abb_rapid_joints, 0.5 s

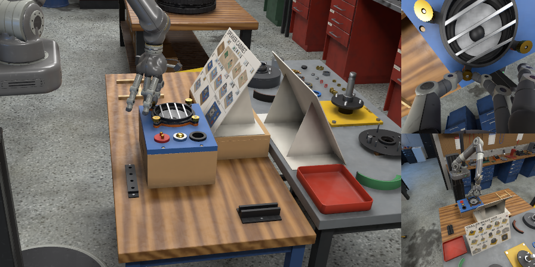R joints -60 48 -50 124 43 47 85, 462 108 979, -5 -6 -100, -59 -81 8, 17, tips 0 -23 175, 30 111 167, 0 17 177, -30 112 167. Torso joints 918. Base. Camera 168 -1448 1694, 26 84 -47, 96 -27 5
MoveAbsJ [-60.0,47.6,-50.1,123.8,42.8,47.0,84.8], vmax, fine, tool0;
g_MoveTo 16.8;
Set_thumb [0.0,-23.3,174.8];
Set_index [30.3,111.5,167.4];
Set_middle [0.0,16.9,177.5];
Set_ring [-30.3,111.5,167.3];
Set_torso [918.0];
Set_base [0.0,0.0,0.0];

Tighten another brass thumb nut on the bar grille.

MoveAbsJ [-60.5,48.6,-51.4,123.5,43.6,49.0,89.5], vmax, fine, tool0;
g_MoveTo 2.1;
Set_thumb [0.0,11.1,157.0];
Set_index [30.3,98.3,175.0];
Set_middle [0.0,-33.1,144.2];
Set_ring [-30.3,97.6,174.9];
Set_base [0.1,0.0,0.0];
